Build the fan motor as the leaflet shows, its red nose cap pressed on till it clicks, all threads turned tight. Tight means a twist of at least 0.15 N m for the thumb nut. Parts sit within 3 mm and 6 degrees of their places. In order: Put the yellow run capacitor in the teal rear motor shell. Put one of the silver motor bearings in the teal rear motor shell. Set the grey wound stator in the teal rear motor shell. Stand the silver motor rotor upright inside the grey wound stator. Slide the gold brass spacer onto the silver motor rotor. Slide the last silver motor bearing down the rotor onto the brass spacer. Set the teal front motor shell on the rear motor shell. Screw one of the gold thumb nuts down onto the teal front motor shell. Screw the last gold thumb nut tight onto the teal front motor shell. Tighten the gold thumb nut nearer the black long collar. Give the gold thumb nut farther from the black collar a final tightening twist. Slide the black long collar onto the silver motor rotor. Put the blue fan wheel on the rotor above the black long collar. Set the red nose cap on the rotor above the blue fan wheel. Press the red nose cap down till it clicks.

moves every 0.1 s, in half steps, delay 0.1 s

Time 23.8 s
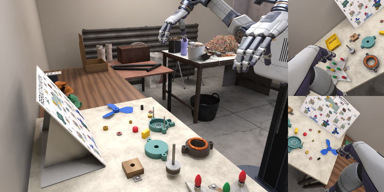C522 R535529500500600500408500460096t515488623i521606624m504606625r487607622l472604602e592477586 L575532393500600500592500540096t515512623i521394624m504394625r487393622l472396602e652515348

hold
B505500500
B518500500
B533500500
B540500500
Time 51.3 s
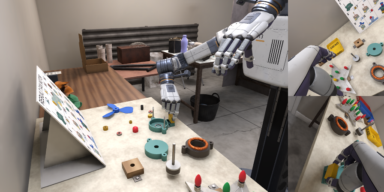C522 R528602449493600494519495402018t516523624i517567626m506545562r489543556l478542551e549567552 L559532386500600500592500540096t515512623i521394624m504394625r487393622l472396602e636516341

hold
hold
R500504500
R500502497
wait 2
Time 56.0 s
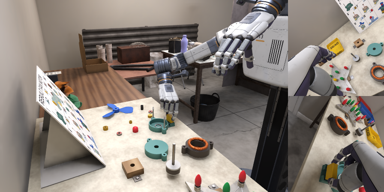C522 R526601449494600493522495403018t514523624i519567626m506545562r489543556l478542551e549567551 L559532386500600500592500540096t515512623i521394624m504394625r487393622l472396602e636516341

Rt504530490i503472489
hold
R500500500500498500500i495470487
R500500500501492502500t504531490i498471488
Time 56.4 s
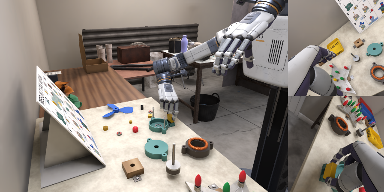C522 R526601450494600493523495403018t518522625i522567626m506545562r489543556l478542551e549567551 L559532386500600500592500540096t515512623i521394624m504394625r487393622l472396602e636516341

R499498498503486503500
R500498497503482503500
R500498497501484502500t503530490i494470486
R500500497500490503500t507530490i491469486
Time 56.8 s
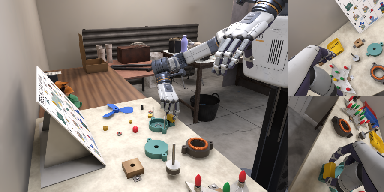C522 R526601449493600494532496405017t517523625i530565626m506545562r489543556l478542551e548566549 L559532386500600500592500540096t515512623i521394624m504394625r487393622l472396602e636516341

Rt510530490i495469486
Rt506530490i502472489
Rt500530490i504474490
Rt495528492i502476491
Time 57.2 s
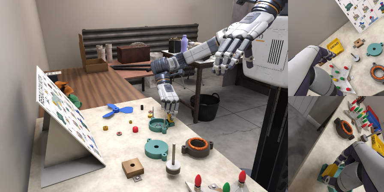C522 R526601449492599493536497407018t526522624i516566625m506545562r489543556l478542551e548566548 L559532386500600500592500540096t515512623i521394624m504394625r487393622l472396602e636516341

Rt495524494i500478492
Rt495521495i503482494
Rt495519495i502483495
Rt496518496i502485496
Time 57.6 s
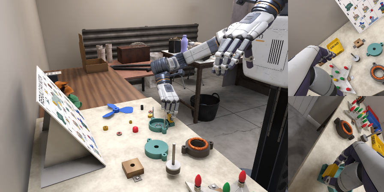C522 R526601449492599493536497407019t523522625i515566625m506545562r489543556l478542551e548566548 L559532386500600500592500540096t515512623i521394624m504394625r487393622l472396602e636516341

Rt497517496
hold
Rt498516497i502485496
Rt498515497
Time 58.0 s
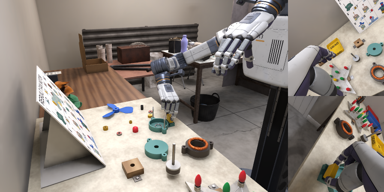C522 R526601449492599493536497407019t519522625i515567626m506545562r489543556l478542551e548566548 L559532386500600500592500540096t515512623i521394624m504394625r487393622l472396602e636516341

R500498500500498500500
R500498503502492499500
R501500504503484500500i502486496
R503500503501478502500
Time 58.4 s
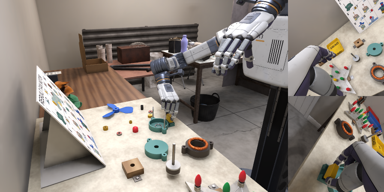C522 R526601449492600494538497408019t518522625i515567626m506545562r489543556l478542551e547566548 L559532386500600500592500540096t515512623i521394624m504394625r487393622l472396602e636516341

R503500503501480502500t499515497
R501500502500488500500
hold
hold
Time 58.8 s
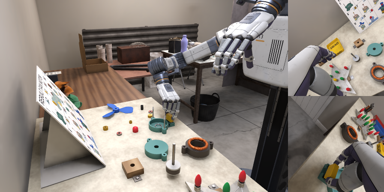C522 R526601450493599493550498414019t517522625i515567626m506545562r489543556l478542551e546565546 L559532386500600500592500540096t515512623i521394624m504394625r487393622l472396602e636516341

R501500502502508499500
R501500502503514497500
R501500502503510497500
hold
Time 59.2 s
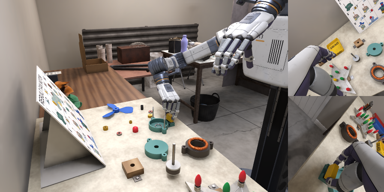C522 R526601450493600495546498411019t517522625i515567626m506545562r489543556l478542551e547565546 L559532386500600500592500540096t515512623i521394624m504394625r487393622l472396602e636516341

hold
hold
R499502498
R499506498
R500508497499502498500
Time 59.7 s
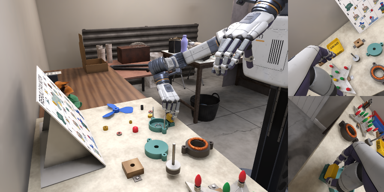C522 R526601450494600495545498411019t517522625i515567626m506545562r489543556l478542551e547565546 L559532386500600500592500540096t515512623i521394624m504394625r487393622l472396602e636516341

R502508499t499515497
R500510500500500500500
R498510501
R500508500
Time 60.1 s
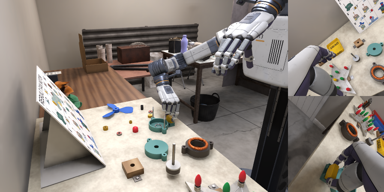C522 R526603450494600495544498410019t516522625i515567626m506545562r489543556l478542551e547566546 L559532386500600500592500540096t515512623i521394624m504394625r487393622l472396602e636516341

R500508500
R500506500
hold
hold
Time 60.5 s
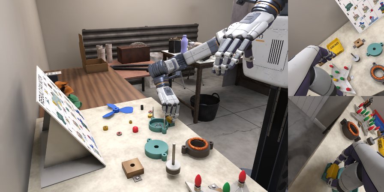C522 R526605450494600495544498410019t515522625i515567626m506545562r489543556l478542551e547567546 L559532386500600500592500540096t515512623i521394624m504394625r487393622l472396602e636516341

hold
R500502500
R500506500
R500508500
R500500500
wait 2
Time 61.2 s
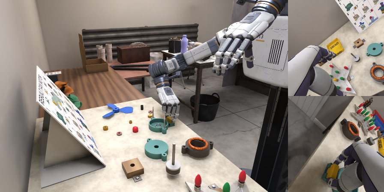C522 R526605450494600495544498410019t515522625i515567626m506545562r489543556l478542551e547567546 L559532386500600500592500540096t515512623i521394624m504394625r487393622l472396602e636516341

hold
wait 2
R500500500t500511498i502489498
R500494500t500504499i501496499
R500474500t500499500i500501500
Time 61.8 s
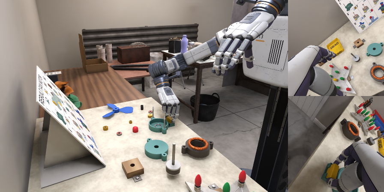C522 R526605450494600495544498410019t515522625i515568626m506545562r489543556l478542551e547567546 L559532386500600500592500540096t515512623i521394624m504394625r487393622l472396602e636516341

R498452501500502500500t500504499i500496499m500499512r501498510l501497509
R492448509500508497500t500510498i501491498m500499510r501498509l501498507
R486456517499514493500m500500504r500499504l501499503
R478472527500522487500t500509499r500501498
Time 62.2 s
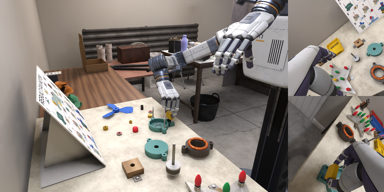C522 R526597451495600495542498409019t515522624i515569626m507543571r490541563l479539557e546564547 L559532386500600500592500540096t515512623i521394624m504394625r487393622l472396602e636516341

R473482533501530486500m500500497r500500497l500500498
R472490538501534483500m500500497r500500497l500501498
R470490536500534484500
R469492537500534484500
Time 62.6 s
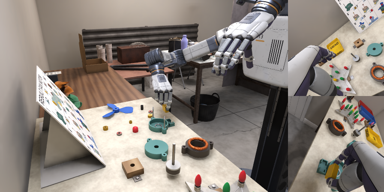C522 R520592458505600495519494402019t515522625i515569626m507544568r490541560l479540555e548562555 L559532386500600500592500540096t515512623i521394624m504394625r487393622l472396602e636516341

R469492537501534486500
R470492536501532486500
R472492538500532484500
R473492536500532484500
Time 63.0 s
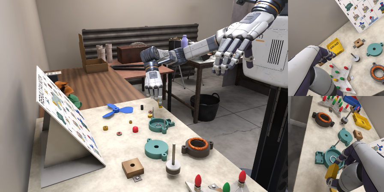C522 R515590465514599493497494400019t515522625i515569626m507544567r490541560l479540554e549561559 L559532386500600500592500540096t515512623i521394624m504394625r487393622l472396602e636516341

R472494535503534485500
R472500532503534485500
R475504529500532484500
R479510528500532484500
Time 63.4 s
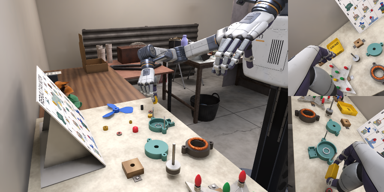C522 R509589472523597489472496404019t515522625i515569626m507544567r490541560l479540554e551559565 L559532386500600500592500540096t515512623i521394624m504394625r487393622l472396602e636516341

R481516524501532486500e511492522
R481534524501520492500
R481552524500508497500
R487562516
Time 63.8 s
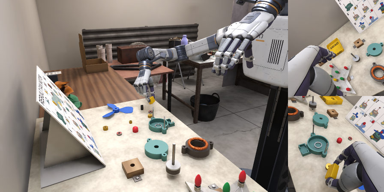C522 R505593478530594484453500412019t515522625i515569626m507544567r490541560l479540554e554558569 L559531386500600500592500540096t515512623i521394624m504394625r487393622l472396602e636515341

R495556507
R500534500500500500500
R500512500
hold
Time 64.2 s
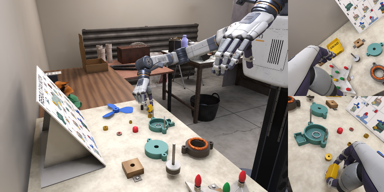C522 R504604480530594483452500412019t515522625i515568626m507544567r490541560l479540554e556562569 L559532386500600500592500540096t515512623i521394624m504394625r487393622l472396602e636515341

hold
R502480499t501510498i502490498m500500499r500501499l500500499
R506456495t501514497i502486497m500501498r500501498l500501498
R511448485501492504500m500501498
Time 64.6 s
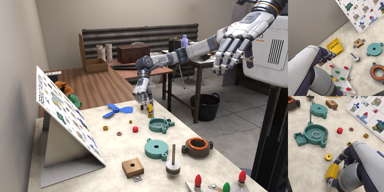C522 R504602480530594484452500412019t515522625i515568626m507544567r490541559l478540554e556561569 L559532386500600500592500540096t515512623i521394624m504394625r487393622l472396602e636515341

R517460477501482507500t501514497m500501498r499501498l500501498
R522474470499474511500m500500498
R525486468499470514500
R527492467499468514500
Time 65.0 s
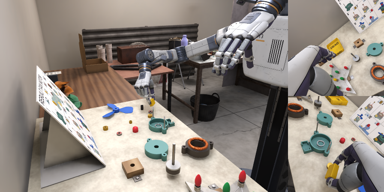C522 R507594476527596487462498408019t515522625i515568626m507545564r490542557l478542552e553560567 L559532386500600500592500540096t515512623i521394624m504394625r487393622l472396602e636515341

R528494462499468514500
R531496460500468516500
R531498460500466516500
R530498461500466516500
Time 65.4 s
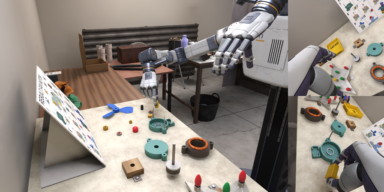C522 R513593468518598492485495401019t515522625i515568626m507545563r489542557l478542551e551561562 L559532386500600500592500540096t515512623i521394624m504394625r487393622l472396602e636515341

R531498463500466516500
R531498463499468514500
R531498463499468514500e486498472
R531500463500468516500
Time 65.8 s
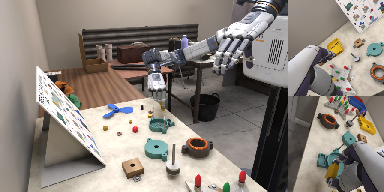C522 R519592460508600495511495401019t515522625i515568626m507545563r489542557l478542551e548562555 L559532386500600500592500540096t515512623i521394624m504394625r487393622l472396602e636515341

R528504465500468516500
R524512469499470514500
R519524476499474511500
R514538483
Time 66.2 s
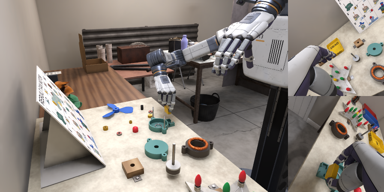C522 R524593453498600496534497406019t515522625i515568626m507545563r489542557l478542551e546563549 L559532386500600500592500540096t515512623i521394624m504394625r487393622l472396602e636515341

R509544489500496503500
R505532496
R502512499
hold
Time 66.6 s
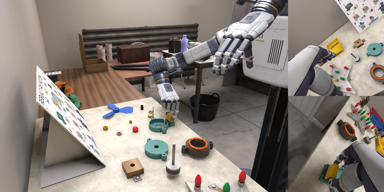C522 R526601450495600496541498409019t515522625i515568626m507545563r489542557l478542551e547566547 L559532386500600500592500540096t515512623i521394624m504394625r487393622l472396602e636515341

hold
hold
R501500502499500498500
R503502503497500500500
R501506502
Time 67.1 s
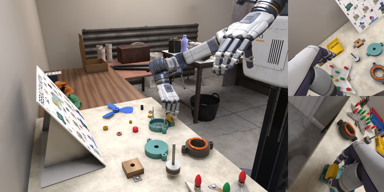C522 R527601450495600495540498409019t515522625i515568626m507545563r489542557l478542551e547566547 L559532386500600500592500540096t515512623i521394624m504394625r487393622l472396602e636516341

R498510501
R500512500
R500500500
hold
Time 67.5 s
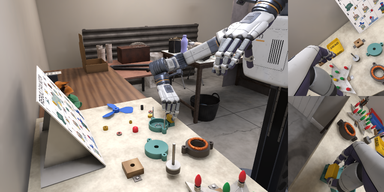C522 R527602450495600494540497409019t514522625i515568626m507545563r489542557l478542551e548567547 L559531386500600500592500540096t515512623i521394624m504394625r487393622l472396602e636515341

hold
hold
hold
hold
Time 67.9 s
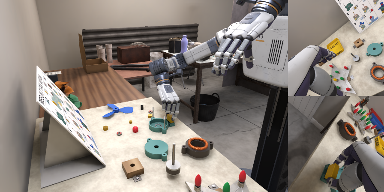C522 R527602450495600495540497409019t515522625i515568626m507545563r489542557l478542551e548567547 L559532386500600500592500540096t515512623i521394624m504394625r487393622l472396602e636516341

hold
hold
R497500500
R497502500
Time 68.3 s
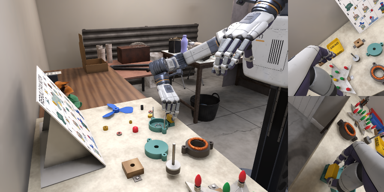C522 R527602450495600495540497409019t515522625i515568626m507545563r489542557l478542551e548566547 L559532386500600500592500540096t515512623i521394624m504394625r487393622l472396602e636515341

R499506498
R500510500
R500514500
R500500500
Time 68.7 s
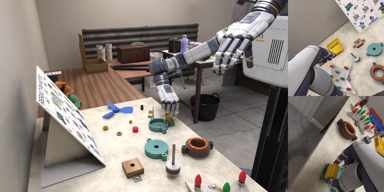C522 R526602450495600494540497409019t515522625i515568626m507545563r489542557l478542551e548567547 L559531386500600500592500540096t515512623i521394624m504394625r487393622l472396602e636515341

hold
hold
hold
hold
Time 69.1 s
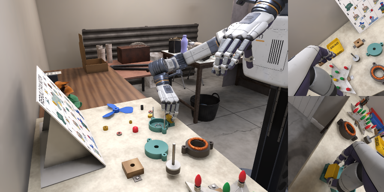C522 R526602450495600495540497409019t515522625i515568626m507545563r489542557l478542551e548567547 L559532386500600500592500540096t515512623i521394624m504394625r487393622l472396602e636516341

hold
R504498502497500508500
R505496503492500518500
R507496505490500522500
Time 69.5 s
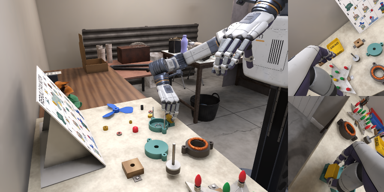C522 R526602450493600494540497409019t515522625i515568626m507545563r489542557l478542551e548567548 L559532386500600500592500540096t515512623i521394624m504394625r487393622l472396602e636515341

R508498503489498520500
R504498502492498512500
hold
hold
